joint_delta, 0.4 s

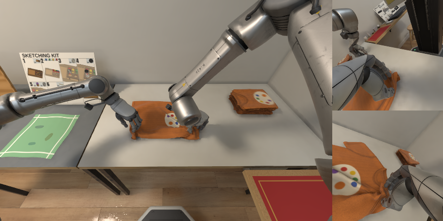R joints 116 30 -127 115 -103 66 -26, 503 -132 52, 0 1 -100, 68 -73 -1, 31, tips 15 27 134, 24 74 135, 6 74 135, -11 75 131. L joints 57 64 -59 117 111 -67 -56, 506 178 53, -1 0 -100, 40 92 0, 31, tips 15 -27 134, 25 -74 135, 7 -74 135, -11 -74 132. Torso joints 640. Base. Head 0 46. Camera 136 2 560, 69 0 -72, 0 -100 0

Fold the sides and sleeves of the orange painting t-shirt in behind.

R538551501512487472412499t500500500i500501500m500500500r500500500 L510541515523480571653501t500500500i500499500m500500500r500500500 B500500500
